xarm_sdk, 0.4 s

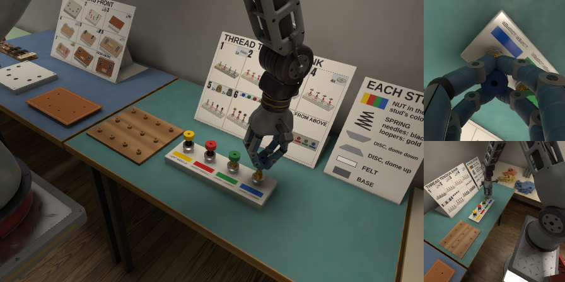R 645 -265 110, -1 0 -100, -72 69 1, 0, tips 19 -4 147, 18 8 146, -18 7 147, -18 -7 146. Base. Camera 120 -429 575, 68 40 -62, 55 -84 6
arm.set_servo_cartesian([644.9, -265.0, 109.8, 179.5, -0.1, -133.7])
arm.set_gripper_position(0)
arm.move_thumb(19.5, -4.4, 146.9)
arm.move_index(18.4, 8.5, 146.4)
arm.move_middle(-18.4, 7.1, 146.6)
arm.move_ring(-18.4, -6.6, 145.9)
base.move(0.0, 0.0, 0.0)

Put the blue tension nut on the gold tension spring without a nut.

arm.set_servo_cartesian([644.9, -264.9, 94.5, 179.5, -0.1, -133.7])
arm.move_thumb(17.9, 0.5, 143.9)
arm.move_index(18.4, 1.9, 143.1)
arm.move_middle(-18.4, -0.1, 143.0)
arm.move_ring(-18.4, 0.0, 143.4)
